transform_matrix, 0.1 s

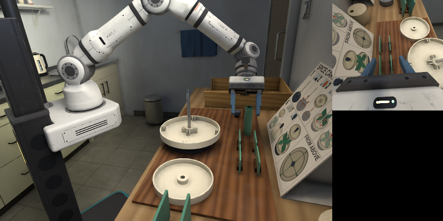R 380 -547 144, -59 -35 -73, -52 86 1, 66. Base. Camera -226 -860 428, 60 71 -38, 74 -67 -8
matrix: -0.624 -0.516 -0.586 0.380 -0.381 0.857 -0.348 -0.547 0.682 0.006 -0.731 0.144; gripper: 0.066
base: 0.000 0.000 0.000

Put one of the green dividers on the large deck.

matrix: -0.630 -0.513 -0.583 0.334 -0.381 0.858 -0.344 -0.573 0.677 0.005 -0.736 0.128
